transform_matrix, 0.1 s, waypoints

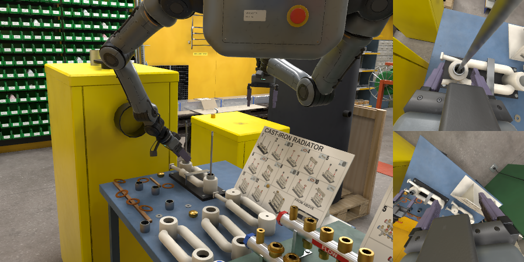R 535 6 348, 0 0 -100, 0 -100 0, 94. L 486 329 105, 46 -49 -74, -74 -67 -1, 66. Base. Camera -940 15 608, 95 17 -26, 18 -98 3
right matrix: 1.000 0.000 0.000 0.535 0.000 -1.000 0.000 0.006 0.000 0.000 -1.000 0.348; gripper: 0.094
left matrix: 0.493 -0.738 0.460 0.486 -0.551 -0.674 -0.492 0.329 0.674 -0.011 -0.739 0.105; gripper: 0.066
base: 0.000 0.000 0.000

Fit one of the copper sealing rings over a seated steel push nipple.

right matrix: 1.000 0.000 0.000 0.534 0.000 -1.000 0.000 0.006 0.000 0.000 -1.000 0.348
left matrix: 0.573 -0.634 0.520 0.447 -0.469 -0.774 -0.426 0.424 0.672 0.001 -0.740 0.084
